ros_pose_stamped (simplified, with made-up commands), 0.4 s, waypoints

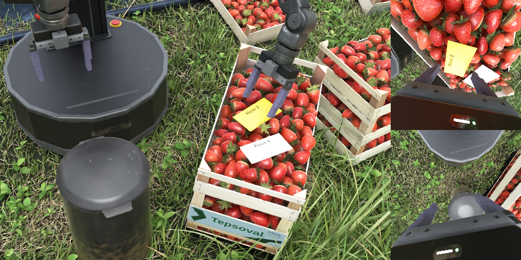R 433 -131 590, 0 0 -100, 0 100 0, 110. L 582 373 435, 11 -39 -91, 96 28 0, 91. Camera 1447 -237 1430, -61 29 -73, 39 92 4
right_pose: {position: {x: 0.4334, y: -0.1310, z: 0.5901}, orientation: {x: 0.000, y: -1.000, z: 0.001, w: 0.001}}
right_gripper: {position: 0.1100}
left_pose: {position: {x: 0.5817, y: 0.3734, z: 0.4350}, orientation: {x: 0.588, y: 0.782, z: -0.125, w: 0.165}}
left_gripper: {position: 0.0915}

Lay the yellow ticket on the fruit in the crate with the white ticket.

right_pose: {position: {x: 0.4334, y: -0.1312, z: 0.5901}, orientation: {x: 0.000, y: -1.000, z: 0.000, w: 0.000}}
left_pose: {position: {x: 0.5725, y: 0.4032, z: 0.4964}, orientation: {x: 0.588, y: 0.782, z: -0.126, w: 0.165}}
